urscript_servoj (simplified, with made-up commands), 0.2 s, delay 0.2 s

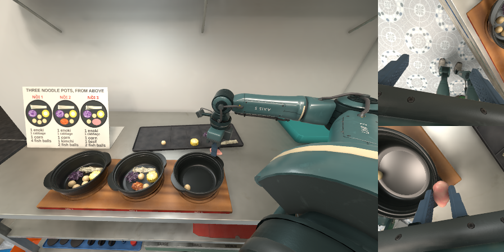R joints 72 85 -77 117 -94 86 8, 366 -395 117, 2 -1 -100, 40 -91 1, 27. L joints 105 46 -94 87 -80 97 -139, 508 259 242, 0 0 -100, 0 -100 0, 110. Torso joints 380. Base. Head -38 35. Camera 98 -54 525, 65 -51 -57, -62 -79 0
right: servoj([1.2565, 1.4749, -1.3382, 2.0345, -1.6477, 1.4994, 0.1424])
right: rq_move(193)
left: servoj([1.8256, 0.8115, -1.6440, 1.5259, -1.4002, 1.6909, -2.4235])
left: rq_move(0)
set_torso([0.380])
set_base([0.000, 0.000, 0.0000])
set_head([-0.6649, 0.6094])

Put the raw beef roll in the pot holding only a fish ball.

right: servoj([1.2611, 1.3640, -1.4602, 2.2663, -1.7478, 1.4544, 0.0919])
right: rq_move(196)
